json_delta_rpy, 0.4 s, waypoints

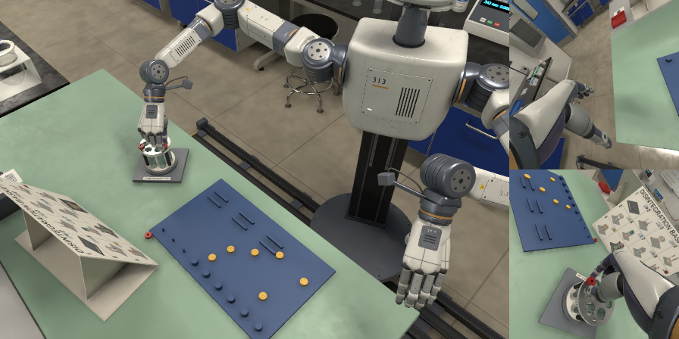R 348 -633 124, 1 0 -100, 97 25 1, 6, tips 14 31 125, 15 61 126, 7 45 70, -10 41 62, -22 41 56. L 608 112 230, 0 0 -100, -100 0 0, 96, tips 15 12 123, 21 -106 124, 4 -106 125, -13 -107 122, -28 -104 102. Base. Camera 1084 14 1008, -61 -28 -74, -37 93 -6

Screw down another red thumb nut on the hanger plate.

{"right": {"position": {"x": 0.0, "y": 0.3, "z": 0.0}, "grip": 0.12, "thumb": {"thumb_x": -5.2, "thumb_y": -2.9, "thumb_z": -0.5}, "index": {"index_x": 6.0, "index_y": 3.4, "index_z": -0.1}, "middle": {"middle_x": 0.0, "middle_y": -0.1, "middle_z": 0.0}, "little": {"little_x": 0.2, "little_y": 0.0, "little_z": 0.1}}, "left": {"position": {"x": 0.0, "y": 0.1, "z": 0.0}}}
